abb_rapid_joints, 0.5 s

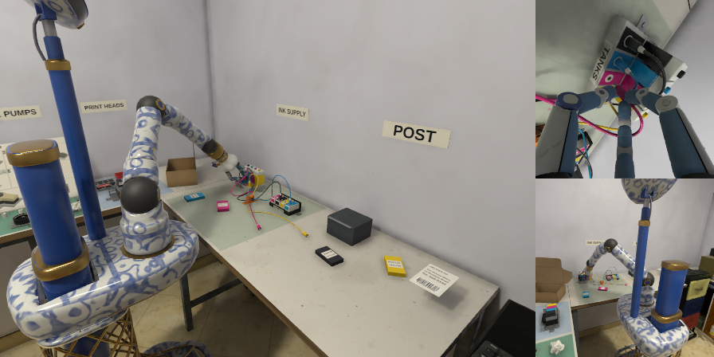R joints -64 45 -36 97 -27 11 70, 621 310 82, 70 1 -71, 71 -2 70, 11, tips 0 -21 146, 8 4 145, -9 5 145. Torso joints 522. Base. Camera -145 -893 602, 57 74 -36, 79 -61 0
MoveAbsJ [-64.2,45.0,-35.9,96.7,-26.7,10.8,70.4], vmax, fine, tool0;
g_MoveTo 11.0;
Set_thumb [0.0,-21.3,146.4];
Set_index [8.3,4.3,144.9];
Set_middle [-8.6,4.9,144.9];
Set_torso [521.6];
Set_base [0.0,0.0,0.0];

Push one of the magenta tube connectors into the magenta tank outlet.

MoveAbsJ [-63.3,45.3,-35.5,96.0,-26.6,10.7,70.1], vmax, fine, tool0;
g_MoveTo 0.0;
Set_thumb [0.0,-21.4,146.4];
Set_index [-2.7,3.7,139.8];
Set_middle [2.6,3.8,138.9];
Set_base [-0.1,0.2,0.0];
